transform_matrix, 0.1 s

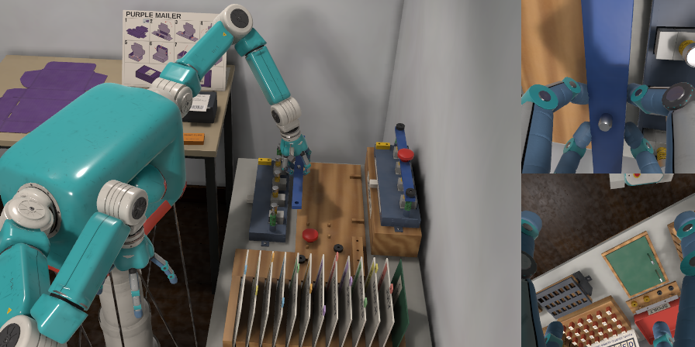R 282 -248 401, 0 0 -100, 79 62 0, 126, tips 0 -73 123, 72 0 123, 0 72 123, -72 0 123. L 283 556 133, 20 9 -98, -37 -92 -16, 37, tips 0 25 122, 25 0 122, 0 -25 122, -25 0 122. Base. Camera 896 -935 1388, -35 70 -62, 89 45 1
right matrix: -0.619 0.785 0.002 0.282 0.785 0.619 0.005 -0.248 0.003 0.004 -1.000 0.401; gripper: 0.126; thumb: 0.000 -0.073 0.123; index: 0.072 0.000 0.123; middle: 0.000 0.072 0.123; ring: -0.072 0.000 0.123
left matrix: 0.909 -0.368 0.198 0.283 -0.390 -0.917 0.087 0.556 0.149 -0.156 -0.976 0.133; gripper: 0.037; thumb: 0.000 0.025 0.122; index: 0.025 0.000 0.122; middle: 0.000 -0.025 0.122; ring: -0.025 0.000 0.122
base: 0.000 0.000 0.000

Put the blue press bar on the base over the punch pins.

left matrix: 0.909 -0.367 0.198 0.284 -0.390 -0.917 0.087 0.557 0.150 -0.156 -0.976 0.134; gripper: 0.022; thumb: 0.000 0.000 0.108; index: -0.008 0.002 0.102; middle: 0.000 0.010 0.100; ring: 0.009 0.002 0.101
